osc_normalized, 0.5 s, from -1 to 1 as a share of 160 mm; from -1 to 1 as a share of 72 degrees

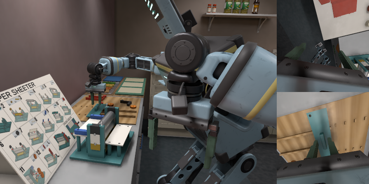R 474 -387 79, -1 0 -100, 95 -31 0, 32. L 329 418 239, 0 0 -100, 70 -71 -1, 110. Base. Camera 506 747 471, -24 -93 -27, -97 24 3

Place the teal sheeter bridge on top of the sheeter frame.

[0.001, -0.002, -0.157, 0.000, 0.000, 0.007, 0.43, 0.000, 0.000, 0.000, 0.000, 0.000, 0.000, -1.00, 0.000, 0.000, 0.000]
